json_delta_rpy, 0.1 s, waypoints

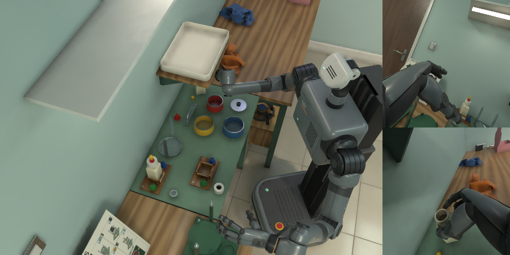R 461 -558 127, 70 -28 -65, -46 -88 -12, 32, tips 17 13 124, 26 79 125, 6 43 75, -13 40 67. L 525 331 338, 32 -89 -31, -91 -20 -36, 96, tips 17 13 122, 29 -106 123, 6 -107 125, -18 -107 121. Base. Camera 733 793 1564, -9 -58 -81, -98 19 -3

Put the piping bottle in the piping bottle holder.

{"right": {"position": {"x": 1.1, "y": -0.1, "z": -2.1}, "rotation": {"roll": 0.0, "pitch": 0.1, "yaw": 0.8}, "grip": 0.34, "index": {"index_x": 0.1, "index_y": 0.5, "index_z": 0.0}, "middle": {"middle_x": 0.0, "middle_y": 0.3, "middle_z": 0.9}, "ring": {"ring_x": 0.0, "ring_y": 0.0, "ring_z": 0.5}}, "left": {"position": {"x": -0.3, "y": -0.3, "z": 0.0}}, "base": {"forward": -0.1, "left": 0.0, "turn_left": 0.0}}
